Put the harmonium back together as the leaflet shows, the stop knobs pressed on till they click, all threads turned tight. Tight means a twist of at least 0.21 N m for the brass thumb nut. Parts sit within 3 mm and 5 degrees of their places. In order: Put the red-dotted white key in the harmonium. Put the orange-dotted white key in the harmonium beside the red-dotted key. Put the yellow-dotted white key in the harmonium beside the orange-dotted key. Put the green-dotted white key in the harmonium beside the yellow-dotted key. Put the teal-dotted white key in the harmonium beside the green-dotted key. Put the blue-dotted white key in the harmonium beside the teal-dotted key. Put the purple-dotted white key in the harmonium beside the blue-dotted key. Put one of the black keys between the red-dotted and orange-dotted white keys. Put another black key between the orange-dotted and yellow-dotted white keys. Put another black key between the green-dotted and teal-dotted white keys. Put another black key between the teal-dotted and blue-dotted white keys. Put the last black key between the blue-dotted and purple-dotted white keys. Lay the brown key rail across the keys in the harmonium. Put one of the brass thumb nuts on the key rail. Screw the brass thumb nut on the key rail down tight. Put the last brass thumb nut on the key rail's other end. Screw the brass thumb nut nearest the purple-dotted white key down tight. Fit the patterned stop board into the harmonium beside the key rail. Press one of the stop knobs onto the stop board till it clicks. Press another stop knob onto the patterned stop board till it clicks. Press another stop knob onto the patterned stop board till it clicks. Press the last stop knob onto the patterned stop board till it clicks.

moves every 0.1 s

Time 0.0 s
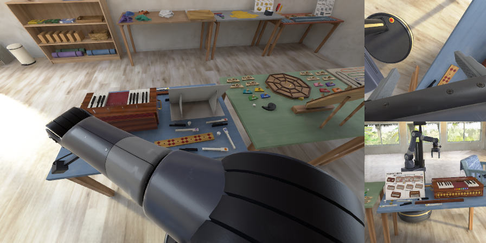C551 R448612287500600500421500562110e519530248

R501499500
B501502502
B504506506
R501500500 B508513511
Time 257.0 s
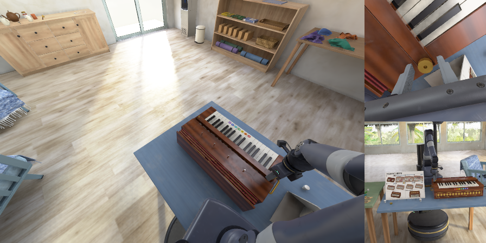C551 R603652293500600500594500535046e570527252

R500482499
R502477498500499500500
R505477496500498500500
R513484493500496500500
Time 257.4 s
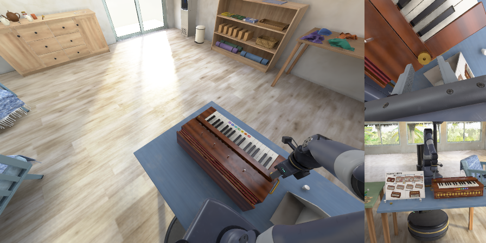C551 R604643293500600500593500537046e566525246

R520493490500495500500
R523498489500495500500
R523498489500495500500
R523499489500495500500
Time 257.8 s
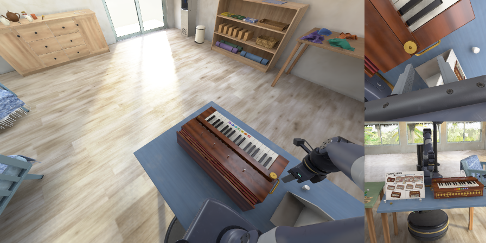C551 R614641288500600500590500544046e568525245

R523499489500495500500
R523500489500495500500
R524500488500495500500
R527500487499495499500
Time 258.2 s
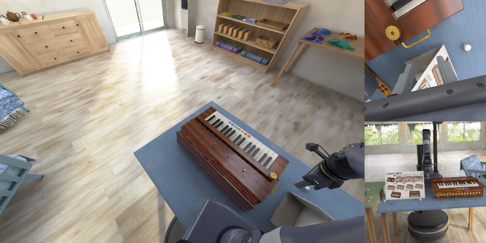C551 R624641284499600501586500550046e573526246

R532499485499494499500
R540500481500492500500
R548500477500490500500
R553500475500488500500
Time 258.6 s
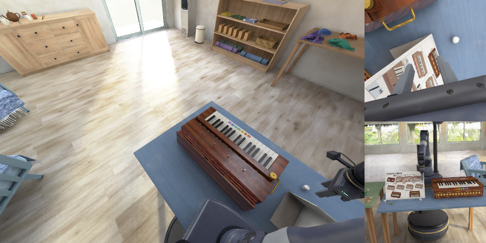C551 R641641276499600500580500560046e583529246

R555499474500488499500
R557499473500488499500
R556500473500488499500
R556500473499488500500
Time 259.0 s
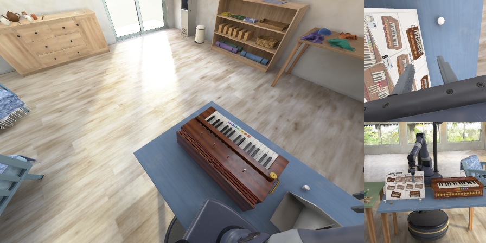C551 R665641265500600501567500574046e597536244

R556500473499488500500
R555503474500488499500
R554507475500488499500
R551514476500487499500
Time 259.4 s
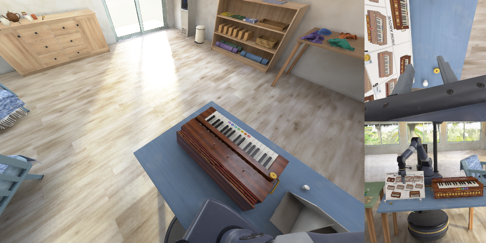C551 R689642254499600500553500585046e614548240

R549523477500485499500
R542532481500485499500
R536540484500485499500
R530544486500485499500
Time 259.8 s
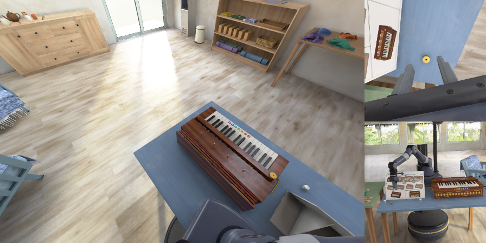C551 R708656245499600501532500595046e630568237

R525543489500486499500
R520538491500488499500
R515529493500491499500
R510522496500494499500
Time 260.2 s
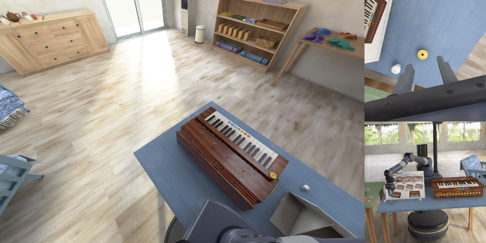C551 R718673240499600501514500599046e638587235

R506516498500496499500
R503509499
hold
hold
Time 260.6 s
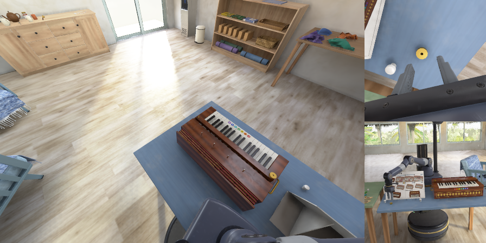C551 R720677240500600501511499599046e639592235

hold
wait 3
R499498500
hold
hold
